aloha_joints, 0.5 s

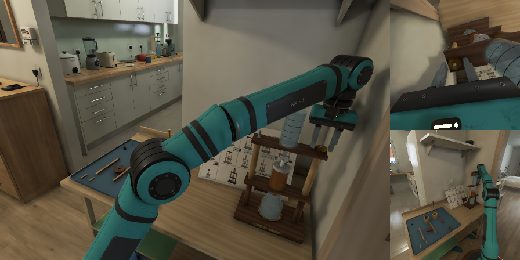R joints 69 24 50 0 107 -44, 350 -740 361, 0 0 -100, 42 91 0, 38. Base. Camera -218 -338 676, 90 -1 -44, 1 -100 4
[1.198, 0.411, 0.865, -0.003, 1.862, -0.764, 0.35, 0.000, 0.000, 0.000]

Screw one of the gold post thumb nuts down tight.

[1.199, 0.410, 0.866, -0.004, 1.860, -1.511, 0.35, 0.000, 0.000, 0.000]
